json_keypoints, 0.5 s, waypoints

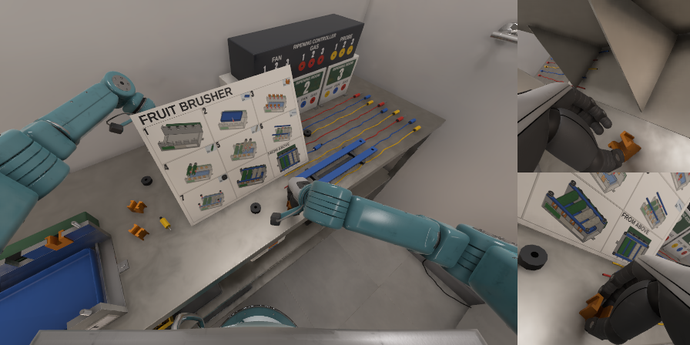R 414 -98 866, 0 0 -100, 100 3 0, 18, tips 15 28 124, 21 61 125, 4 61 125. L 605 248 906, 0 0 -100, -12 99 0, 32, tips 15 -23 124, 21 -70 125, 4 -71 125. Base. Head 0 52. Camera 143 -1 1360, 62 0 -78, 0 -100 0
{"right": {"points": [414.2, -98.3, 986.4, 395.4, -98.8, 866.4, 433.1, -97.6, 866.5], "thumb": [15.3, 28.4, 124.4], "index": [21.3, 61.1, 125.5], "middle": [4.1, 61.1, 125.5]}, "left": {"points": [605.1, 247.9, 1025.8, 601.9, 273.6, 905.8, 608.0, 221.7, 905.9], "thumb": [15.3, -23.4, 123.7], "index": [20.7, -69.9, 124.9], "middle": [4.1, -71.4, 124.8]}, "base": [0.0, 0.0, 0.000], "head": [-0.002, 0.901]}

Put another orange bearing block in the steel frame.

{"right": {"points": [430.6, -116.6, 1062.4, 419.6, -117.1, 942.5, 440.6, -116.1, 942.4], "thumb": [16.5, 48.7, 118.2], "index": [20.2, 49.4, 121.4], "middle": [4.0, 54.4, 122.3]}, "left": {"points": [604.4, 248.9, 1025.4, 601.3, 276.9, 905.5, 608.0, 221.7, 905.3], "thumb": [14.8, -21.9, 124.6], "index": [20.7, -72.4, 125.2], "middle": [4.0, -72.5, 125.3]}, "base": [-0.1, 0.2, 0.000]}
